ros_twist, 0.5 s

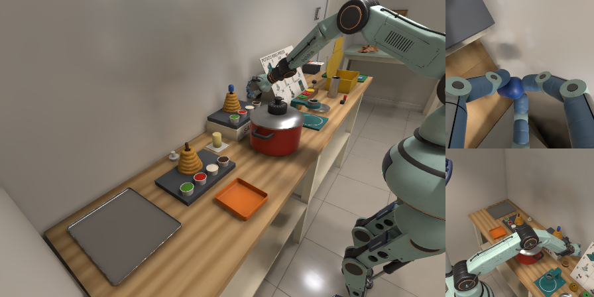R 782 -159 102, 79 5 -61, 37 -84 41, 19, tips 0 -21 146, 9 6 142, -16 11 146. Base. Camera 143 879 545, 53 -64 -55, -79 -61 -5

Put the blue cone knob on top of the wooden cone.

twist: {linear: {x: -0.115, y: 0.050, z: 0.094}, angular: {x: 0.01, y: 0.15, z: -0.08}}
gripper: {position: 0.004}
thumb: {thumb_x: 0.000, thumb_y: 0.000, thumb_z: 0.000}
index: {index_x: 0.000, index_y: 0.002, index_z: 0.002}
middle: {middle_x: -0.002, middle_y: -0.002, middle_z: 0.000}
cmd_vel: {linear: {x: 0.000, y: 0.000}, angular: {z: 0.000}}
